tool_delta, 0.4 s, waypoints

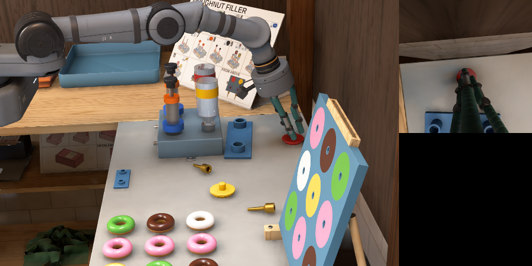R 220 734 1622, 35 94 6, 61 -18 -77, 19. Camera 764, -2 41 91, 100 4 0

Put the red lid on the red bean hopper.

R524490372500500500481
